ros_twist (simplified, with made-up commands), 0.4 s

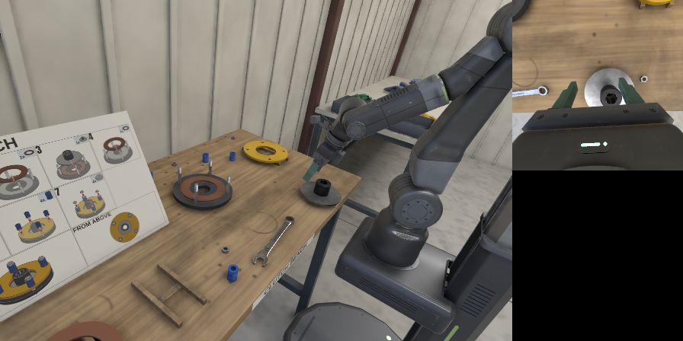R 348 10 92, 31 2 -95, 6 -100 0, 78. Base. Camera 71 816 536, 45 -75 -49, -81 -57 13

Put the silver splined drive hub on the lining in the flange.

twist: {linear: {x: -0.076, y: -0.064, z: -0.043}, angular: {x: 0.00, y: 0.00, z: 0.00}}
gripper: {position: 0.078}
cmd_vel: {linear: {x: 0.000, y: 0.000}, angular: {z: 0.000}}
